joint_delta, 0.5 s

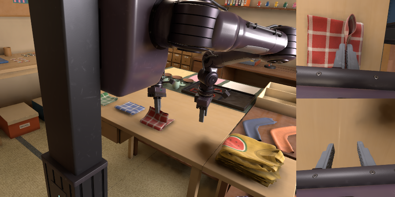R joints 82 32 -107 93 -64 -16 49, 502 -124 871, 17 1 -99, -97 -19 -17, 45. L joints 61 32 -81 76 -76 6 43, 439 92 843, -29 -36 -88, -95 -1 32, 3. Torso joints 798. Base. Camera -387 -456 1332, 74 55 -39, 62 -78 6

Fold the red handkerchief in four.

R499500499499502500499500 L553407411329490595449497 T502 B500500500
